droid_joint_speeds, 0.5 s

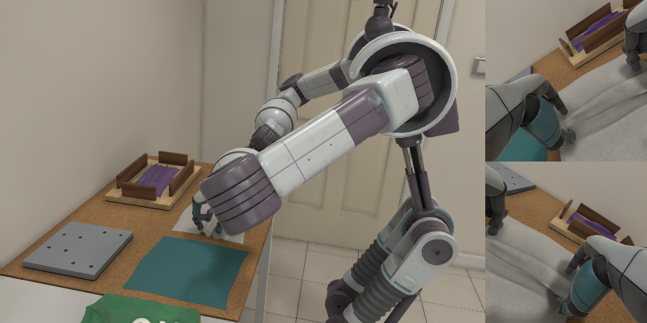R joints 76 49 -96 132 15 -80 96, 502 -87 20, 0 6 -100, 100 -3 0, 35, tips 21 19 153, 21 94 155, 9 55 92. L joints 84 52 -104 132 16 -74 96, 506 110 20, 0 -5 -100, -100 3 0, 19, tips 21 -32 153, 22 -88 155, 9 -54 88. Torso joints 503. Base. Camera 209 1259 697, 17 -92 -36, -98 -20 6

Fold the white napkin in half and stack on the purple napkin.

[0.00, 0.00, 0.00, 0.00, 0.00, 0.00, 0.00, 0.66, 0.002, -0.001, 0.000, -0.002, 0.015, 0.000, 0.000, 0.000, 0.000, 0.00, 0.00, 0.00, 0.00, 0.00, 0.00, 0.00, 0.84, 0.000, 0.002, -0.001, 0.000, 0.000, 0.000, 0.000, 0.000, 0.004, 0.000, 0.000, 0.000, 0.000]
